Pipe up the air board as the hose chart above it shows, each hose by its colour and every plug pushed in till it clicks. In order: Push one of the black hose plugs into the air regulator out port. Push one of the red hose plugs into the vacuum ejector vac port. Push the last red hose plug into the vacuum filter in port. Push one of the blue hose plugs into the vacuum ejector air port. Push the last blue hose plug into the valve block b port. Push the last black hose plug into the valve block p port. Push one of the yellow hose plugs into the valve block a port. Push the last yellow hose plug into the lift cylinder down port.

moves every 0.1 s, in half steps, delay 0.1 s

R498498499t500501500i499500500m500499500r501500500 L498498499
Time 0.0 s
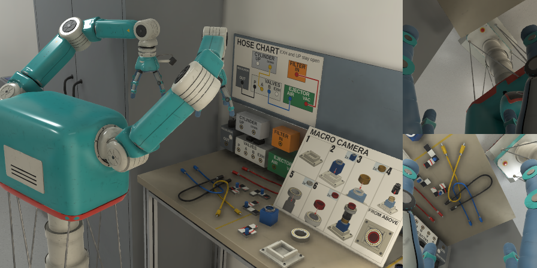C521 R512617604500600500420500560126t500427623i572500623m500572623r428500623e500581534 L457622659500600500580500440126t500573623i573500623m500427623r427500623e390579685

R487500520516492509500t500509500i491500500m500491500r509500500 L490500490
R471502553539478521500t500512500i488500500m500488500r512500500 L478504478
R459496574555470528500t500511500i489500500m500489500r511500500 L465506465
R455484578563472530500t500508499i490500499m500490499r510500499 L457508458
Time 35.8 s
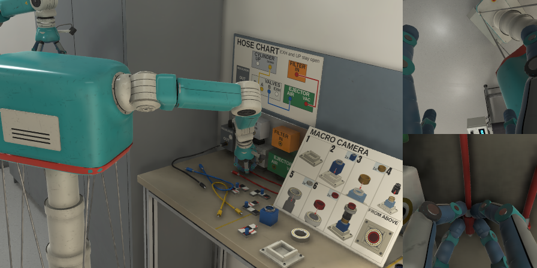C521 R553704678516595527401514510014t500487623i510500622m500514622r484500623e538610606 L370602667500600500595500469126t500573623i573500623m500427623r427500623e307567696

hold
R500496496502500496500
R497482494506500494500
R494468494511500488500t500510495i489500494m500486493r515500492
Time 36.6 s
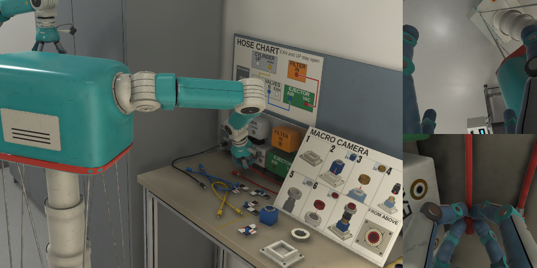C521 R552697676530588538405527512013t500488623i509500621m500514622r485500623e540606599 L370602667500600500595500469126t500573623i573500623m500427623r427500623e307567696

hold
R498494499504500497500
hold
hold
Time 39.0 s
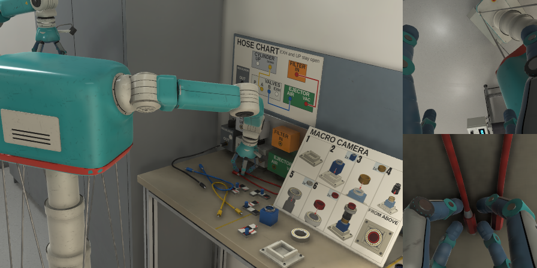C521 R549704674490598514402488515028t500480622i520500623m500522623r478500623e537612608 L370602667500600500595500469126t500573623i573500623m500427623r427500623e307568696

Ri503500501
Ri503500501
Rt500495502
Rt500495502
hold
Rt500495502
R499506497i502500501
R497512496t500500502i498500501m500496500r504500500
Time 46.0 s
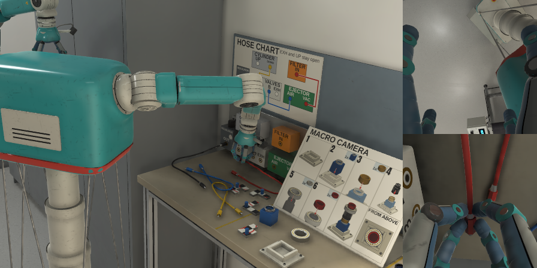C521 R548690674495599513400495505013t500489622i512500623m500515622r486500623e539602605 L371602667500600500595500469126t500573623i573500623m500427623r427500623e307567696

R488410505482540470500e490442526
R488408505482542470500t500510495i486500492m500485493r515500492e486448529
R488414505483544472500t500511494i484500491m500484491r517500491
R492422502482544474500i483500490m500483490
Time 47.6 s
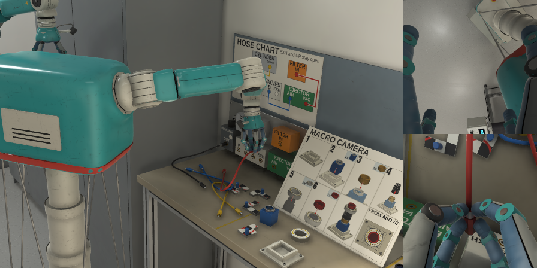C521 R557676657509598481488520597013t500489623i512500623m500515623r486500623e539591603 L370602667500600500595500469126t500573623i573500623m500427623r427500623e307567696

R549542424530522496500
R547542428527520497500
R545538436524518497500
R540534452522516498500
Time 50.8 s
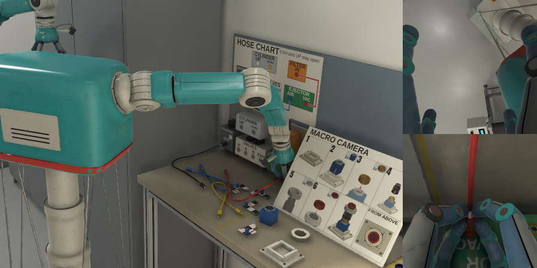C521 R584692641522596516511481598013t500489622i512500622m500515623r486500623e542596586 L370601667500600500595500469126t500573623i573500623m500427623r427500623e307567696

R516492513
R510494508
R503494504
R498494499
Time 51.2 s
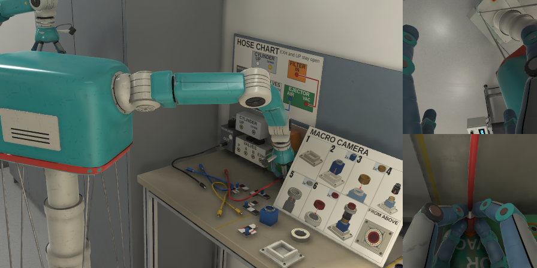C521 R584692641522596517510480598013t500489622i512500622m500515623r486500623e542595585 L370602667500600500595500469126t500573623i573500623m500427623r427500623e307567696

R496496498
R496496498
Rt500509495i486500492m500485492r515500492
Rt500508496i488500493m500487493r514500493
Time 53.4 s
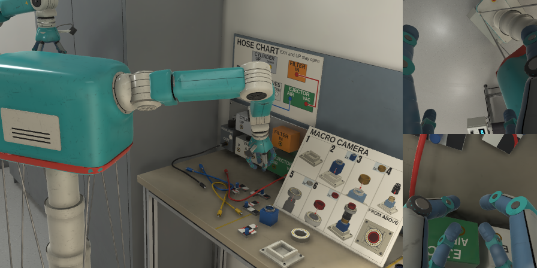C521 R560685650514597520475484595034t500476623i524500623m500524623r477500623e541590581 L370602667500600500595500469126t500573623i573500623m500427623r427500623e307567696

R411508554495450504500
R416516552494450503500
R422526550495450502500
R437530540496458503500
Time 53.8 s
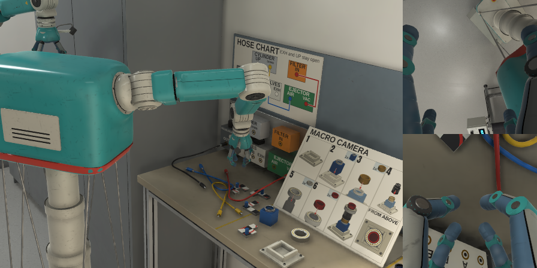C521 R542689662504598519441487579034t500476623i524500623m500524623r477500623e541593592 L370602667500600500595500469126t500573623i573500623m500427623r427500623e307567696

R454528525497470501500
R474518513497482501500
R491506504
R497500501
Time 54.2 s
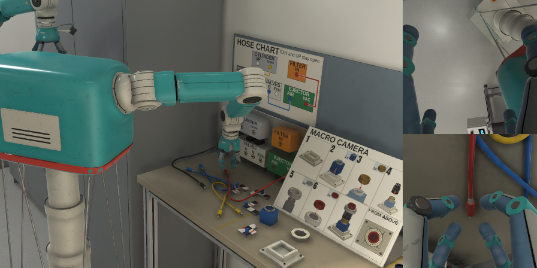C521 R533694667499599517426488567034t500476623i524500623m500524623r477500623e540598600 L370602667500600500595500469126t500573623i573500623m500427623r427500623e307567696

hold
hold
R499508502
R498524508e496512520
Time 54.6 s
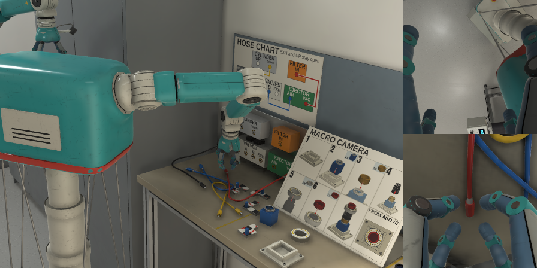C521 R533695667499599517427488567034t500476623i524500623m500524623r477500623e540599601 L370602667500600500595500469126t500573623i573500623m500427623r427500623e307567696

R496534511500498500500
R499534511
R500532504
R500528500
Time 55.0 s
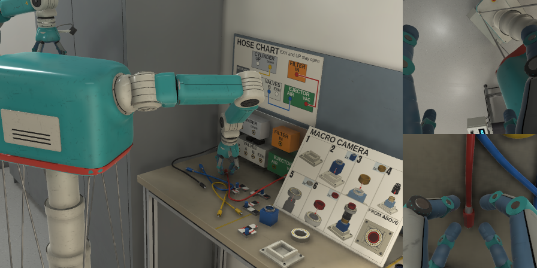C521 R533702670499599517426488566034t500476623i524500623m500524623r477500623e539602605 L370602667500600500595500469126t500573623i573500623m500427623r427500623e307568696

R498518499
Rt500503501i496500501m500495500r504500501
hold
Rm500495500r505500500
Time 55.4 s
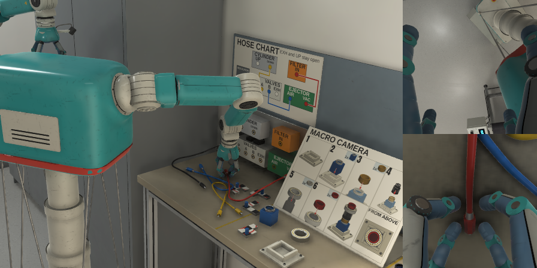C521 R533704670500599517426489566030t500478622i522500623m500522623r478500623e538605606 L370602667500600500595500469126t500573623i573500623m500427623r427500623e307568696

R498512499t500503501i496500501m500495500r506500500
Rt500504501i496500501m500495500r506500500
Ri496500501m500495500r506500500
Rt500504500i495500500m500499499r501500499
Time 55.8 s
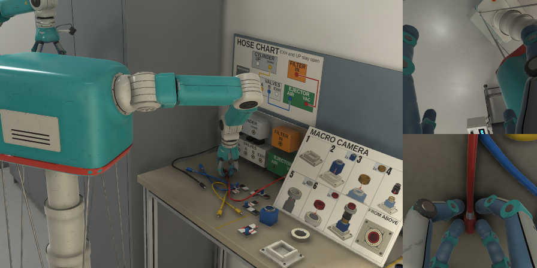C521 R533704670500599517426489566020t500484623i517500623m500517624r483500624e538605606 L370602667500600500595500469126t500573623i573500623m500427623r427500623e307568696

Rt500504500i496500500m500500499
Ri496500500
Rt500499501i499500500m500497499r504500499
Rt500503498i493500496m500489496r512500495
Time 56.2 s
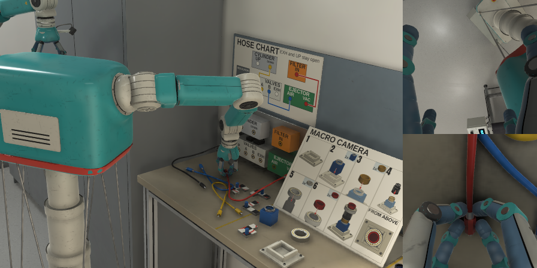C521 R533704670500599517426488566017t500488622i513500623m500518623r483500623e538605606 L370602667500600500595500469126t500573623i573500623m500427623r427500623e307568696

Rt500508495i486500492m500483492r518500491
Rt500510494i483500490m500481490r520500489
Ri484500491r519500490
R498506499
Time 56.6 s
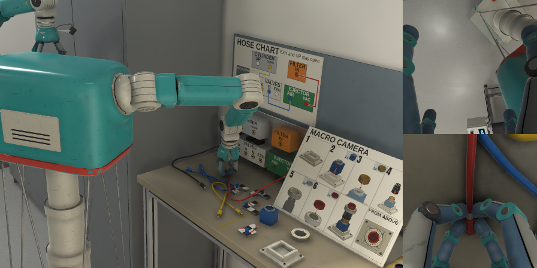C521 R533704670500599517426488566013t500488621i511500621m500515622r485500622e538605606 L370602667500600500595500469126t500573623i573500623m500427623r427500623e307568696

R498494499
R498480499
R498464499
R498454499
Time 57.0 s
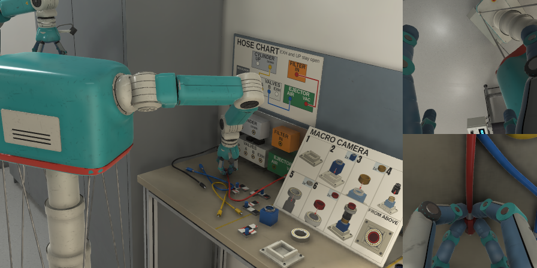C521 R533702670499599517426488566013t500488621i511500621m500515622r486500623e539604606 L371602668500600500595500469126t500573623i573500623m500427623r427500623e307568696

R499458497
R501468498
R500482500
hold
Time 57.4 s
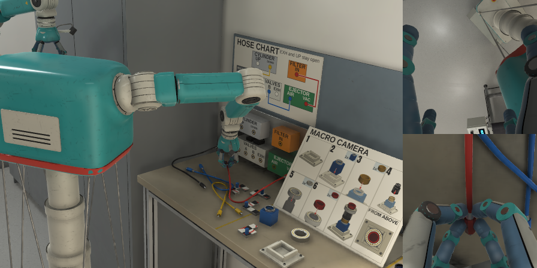C521 R533695670499599517426488566013t500488621i511500621m500515622r486500623e539599603 L370602667500600500595500469126t500573623i573500623m500427623r427500623e307568696

hold
R501494498
R506482494503504499500
R510466490503508499500
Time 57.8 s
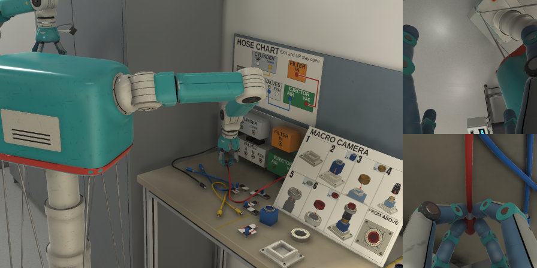C521 R533694670499599517426488566013t500488621i511500621m500515622r486500623e540599603 L370602667500600500595500469126t500573623i573500623m500427623r427500623e307568696

R515444485503514499500
R522428480503520499500e504456463
R531422474503526499500
R535424469503532499500
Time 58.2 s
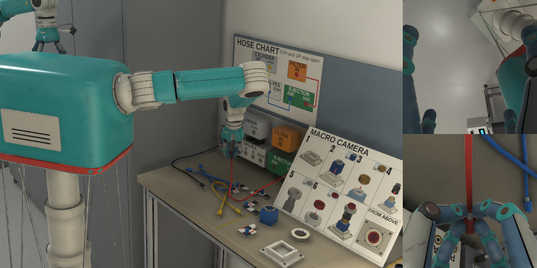C521 R537682666502598520435486575013t500488621i511500621m500515622r486500623e541592596 L370601667500600500595500469126t500573623i573500623m500427623r427500623e307568696

R544434462502540501500
R553448458502546501500
R556466456503550499500
R556480456501552498500
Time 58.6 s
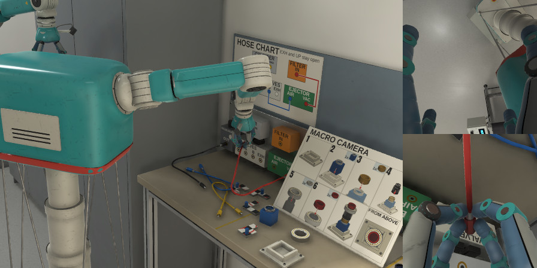C521 R547669658508598520461484591013t500488621i511500621m500515622r486500623e541585585 L370602667500600500595500469126t500573623i573500623m500427623r427500623e307567696

R556488456498552499500
R557490458498550499500
R556492465500546500500
R554492473500540500500
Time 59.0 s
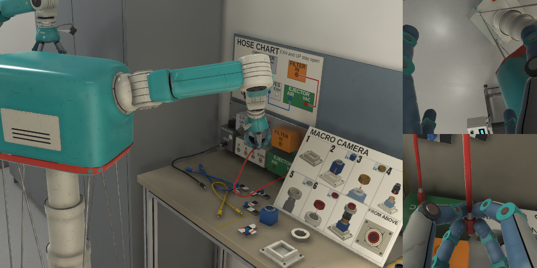C521 R560667649515598516497485599013t500488621i511500621m500515622r486500623e540583578 L370602667500600500595500469126t500573623i573500623m500427623r427500623e307567696

R541494493500524500500
R529496509
R517498511
R508498507
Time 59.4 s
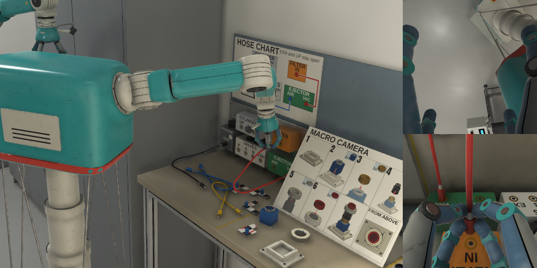C521 R568666648517598514512484598013t500488621i511500621m500515622r486500623e540583578 L370602667500600500595500469126t500573623i573500623m500427623r427500623e307567696

hold
R500496500
hold
hold
R506498506500502500500
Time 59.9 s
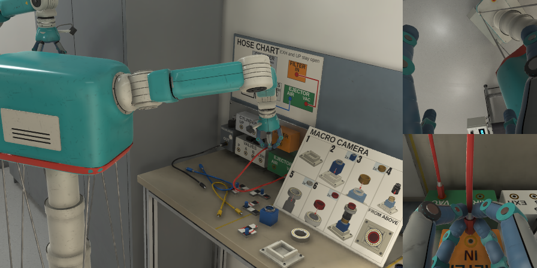C521 R569666649517598514511484598013t500488621i511500621m500515622r486500623e540583579 L370602667500600500595500469126t500573623i573500623m500427623r427500623e307567696

R514498512
R516498513
R511498509
R509498505
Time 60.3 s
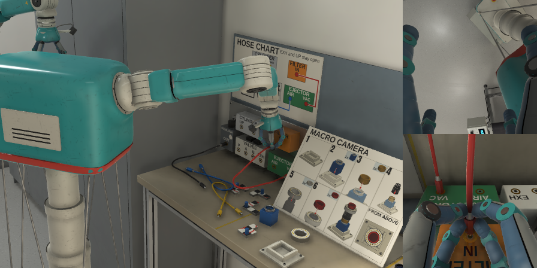C521 R571666651517598513512484598013t500488621i511500621m500515622r486500623e540584581 L370602667500600500595500469126t500573623i573500623m500427623r427500623e307567696

R509498505
R511498506501500498500
R510496508503500495500
R511496509507500492500e500496504
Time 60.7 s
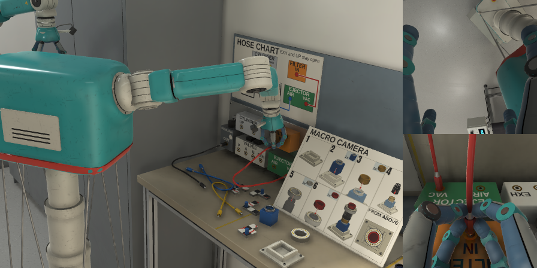C521 R573667652518597514512484598013t500488621i511500622m500515622r486500623e541585583 L370602667500600500595500469126t500573623i573500623m500427623r427500623e307567696

R513496509508500490500e499494502
R516494513508500490500
R517494514508500493500
R521492516507500495500
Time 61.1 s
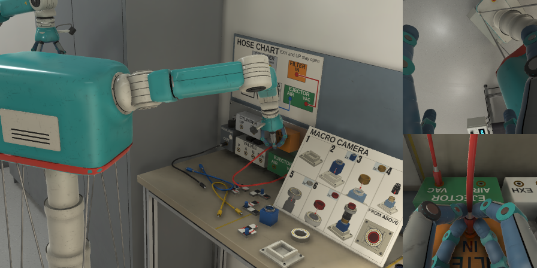C521 R573667653522596517511481597013t500488621i512500622m500514622r486500623e541585583 L370602667500600500595500469126t500573623i573500623m500427623r427500623e307568696

R521494516
hold
hold
R513494509
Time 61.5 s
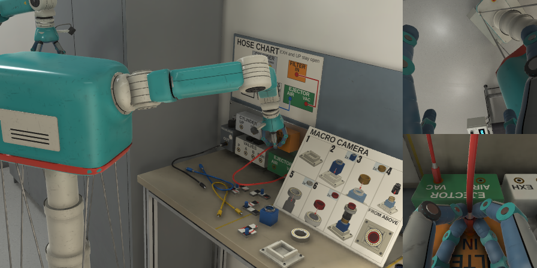C521 R574667653523596518511479597013t500488621i512500622m500514622r486500623e541585583 L370601667500600500595500469126t500573623i573500623m500427623r427500623e307567696

R506494506
R502496501
R496496498
R495496497
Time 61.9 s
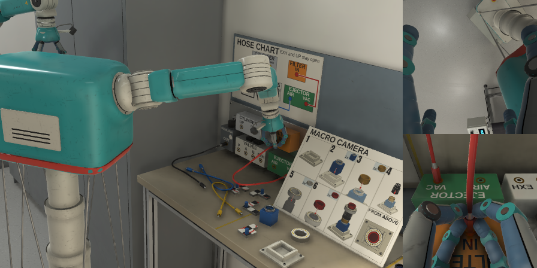C521 R574667653524595519511478597013t500488621i511500621m500515623r486500623e540584582 L370602667500600500595500469126t500573623i573500623m500427623r427500623e307567696

R496496498
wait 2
Rt500507496i487500493m500485492r516500491
Rt500500499i496500497m500493496r507500496
Rt500493502i507500501m500503500r497500500
Rt500490502i510500501m500507500r493500500
Rt500490502i511500502m500508501r493500500
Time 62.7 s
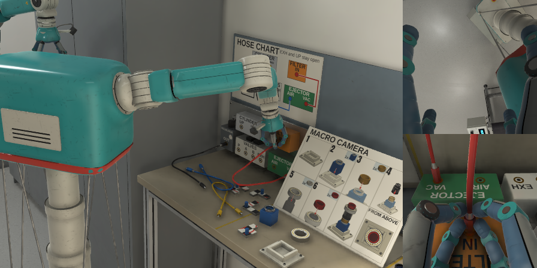C521 R574667653524595519511478597017t500485622i514500622m500516623r483500623e540584581 L370602667500600500595500469126t500573623i573500623m500427623r427500623e307568696

Rt500494501i507500502r494500500
Rt500498500m500503500r497500500
Rr499500500
R497488494t500499500i502500500m500502500r499500500
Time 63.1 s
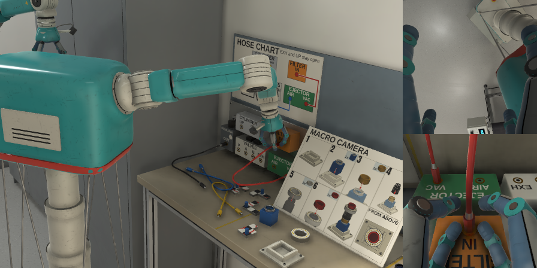C521 R574666653524595519511478597031t500478623i522500624m500522623r478500623e540584581 L370602667500600500595500469126t500573623i573500623m500427623r427500623e307568696

R488472489
R468466487500490500500
R444472494497474501500r499500500
R427492503497456501500
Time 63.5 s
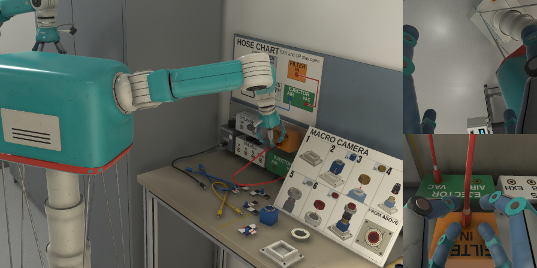C521 R569662651523595520506478597033t500477623i524500624m500524623r477500623e540582578 L370602667500600500595500469126t500573623i573500623m500427623r427500623e307568696

R421514516496444503500
R421530523496440503500
R420534524496438503500
R420532524496438503500
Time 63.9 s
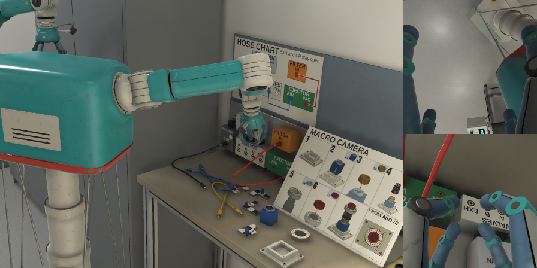C521 R552666656513596525466481592034t500477623i524500624m500524623r476500623e540582577 L370602667500600500595500469126t500573623i573500623m500427623r427500623e307568696

R420532524496438503500e504512539
R420532524496438503500
R419532526495438502500
R418534523496438500500
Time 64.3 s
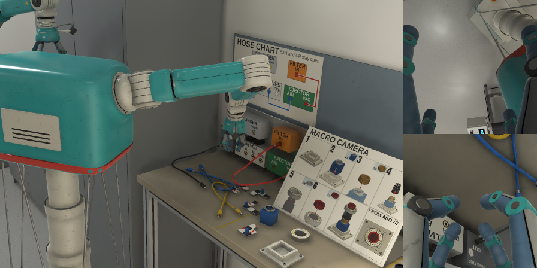C521 R534673661500597525428483568034t500477623i524500624m500524623r476500623e541585585 L370602667500600500595500469126t500573623i573500623m500427623r427500623e307567696

R420532524496438500500
R422532525496440500500
R422534525496440500500
R426540523498438499500e487528568
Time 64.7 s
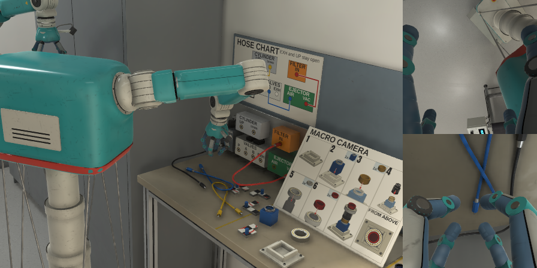C521 R517681667491598518406486530034t500477623i524500624m500524623r476500623e540591597 L370602667500600500595500469126t500573623i573500623m500427623r427500623e307567696

R431548521498438499500
R445548517499446497500
R457544511499458497500
R474526506498474499500
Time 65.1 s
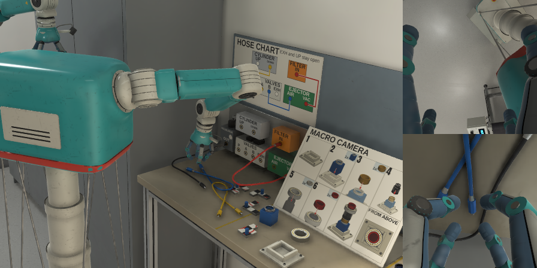C521 R503692672486598512402487488034t500477623i524500624m500524623r476500623e537598610 L370602667500600500595500469126t500573623i573500623m500427623r427500623e307567696

R490510501498488499500
hold
hold
hold
R495512504502506501500t500502499i496500498m500497499r503500499
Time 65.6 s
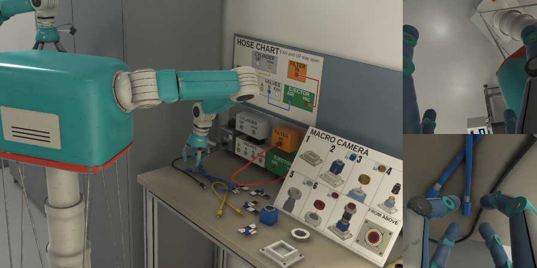C521 R501695672486599509403488479034t500477623i524500624m500524623r476500623e536601614 L370602667500600500595500469126t500573623i573500623m500427623r427500623e307567696

R492528510502508501500t500507498i490500496m500491497r509500497
R492536510500508500500t500502499i496500499m500497499r503500499
R494534506500506500500t500506498i492500497m500492497r508500497
R496526503500504500500t500497501i504500502m500503502r497500502
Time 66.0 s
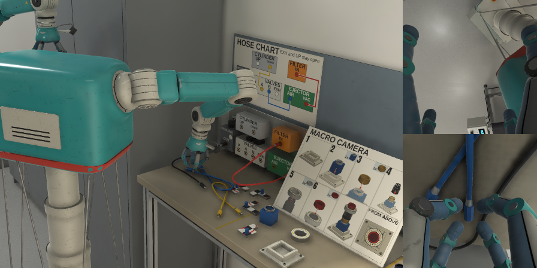C521 R500700674486598510402488484024t500481622i518500621m500519621r481500621e534605616 L370602667500600500595500469126t500573623i573500623m500427623r427500623e307567696

R498520499
R498516499m500505502
R497512496
R497512496t500501502i498500501m500496500r504500500
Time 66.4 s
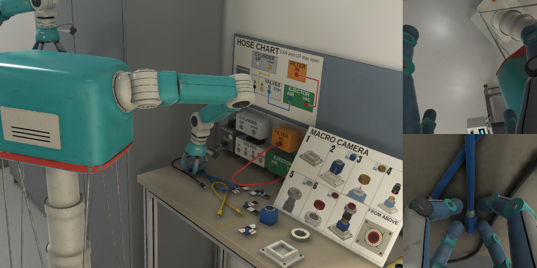C521 R500704674486598511402488486026t500481622i519500622m500521623r479500623e533608618 L370601667500600500595500469126t500573623i573500623m500427623r427500623e307567696

Rr505500500
Rr505500500
Rt500502501i497500501m500495500r505500500
Rt500502501i497500501m500495500r505500500
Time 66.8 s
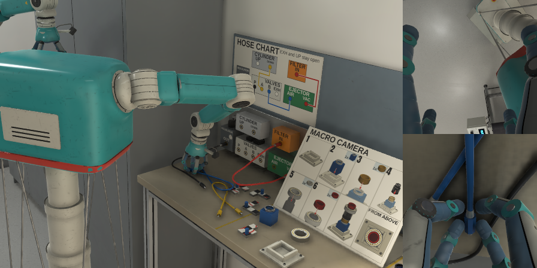C521 R500704675487599511402489486021t500483622i517500622m500518623r483500623e533608618 L370602667500600500595500469126t500573623i573500623m500427623r427500623e307567696

Rt500503501i497500501m500501500r500500499
Rt500502501i497500501m500501499r500500499
Rt500502501i497500501
Rt500499500i498500499m500494498r505500498
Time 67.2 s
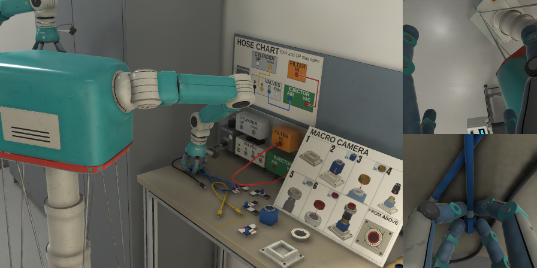C521 R500704675487599511402489485017t500487622i513500622m500517623r483500623e533608618 L370602667500600500595500469126t500573623i573500623m500427623r427500623e307567696

Rt500504498i492500496m500487495r513500495
Rt500509495i485500491m500481491r519500491
Rt500510495i484500491m500481490r519500490
hold
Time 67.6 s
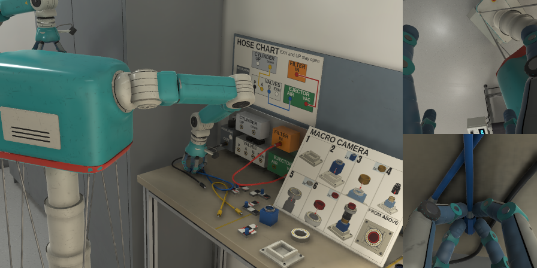C521 R500705675487599511402488485014t500488621i512500622m500515622r485500623e533608618 L370602667500600500595500469126t500573623i573500623m500427623r427500623e307567696

hold
R497508496
R497496496
R497484496
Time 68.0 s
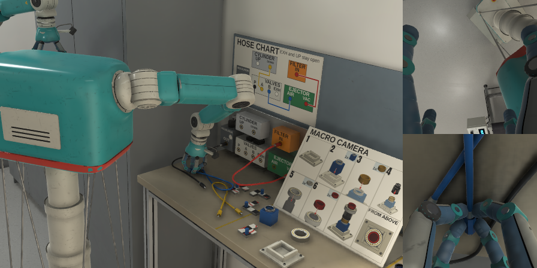C521 R500705675486598511402488485013t500489621i512500621m500515622r486500622e533608618 L370602667500600500595500469126t500573623i573500623m500427623r427500623e307567696

R499466497
R499454497t500505498i490500495m500487494r513500494
R499456497
R501466498
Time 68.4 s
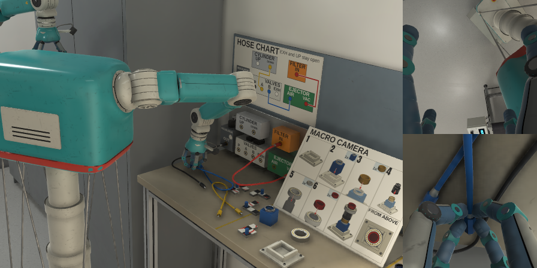C521 R500699674486598511402488485013t500488621i512500622m500515622r485500623e534605616 L370602667500600500595500469126t500573623i573500623m500427623r427500623e307567696

R500480500
hold
hold
hold
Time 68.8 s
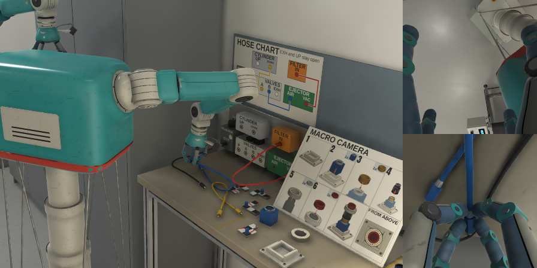C521 R500695674486598510402487485013t500488622i512500622m500515623r485500623e535602615 L370602667500600500595500469126t500573623i573500623m500427623r427500623e307567696

R511486504502514492500
R523474508502528485500
R530464512502538480500
R533460514502544476500
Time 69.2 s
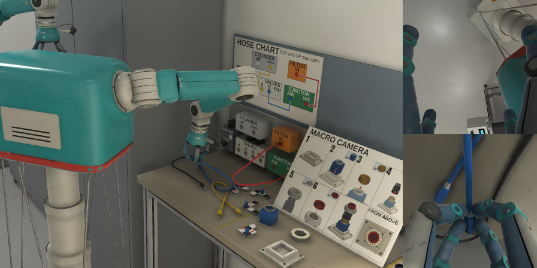C521 R502692675492599512400493495013t500488622i512500622m500515623r485500623e535600615 L370602667500600500595500469126t500573623i573500623m500427623r427500623e307567696

R537458516503548474500
R538460514502548476500
R538460514500548475500
R541462513499548477500t500506497
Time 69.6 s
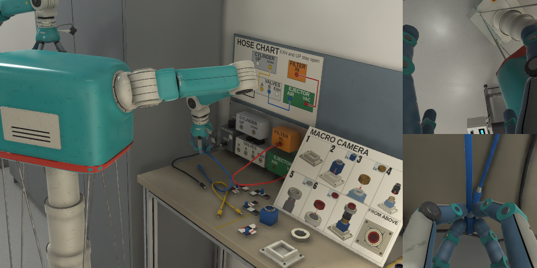C521 R510684678514598512405510529013t500488622i512500622m500515623r485500623e534596617 L370602667500600500595500469126t500573623i573500623m500427623r427500623e307567696

R546466512497548480500
R553472507494548485500e488488521
R557482500490550490500
R565490495487550495500
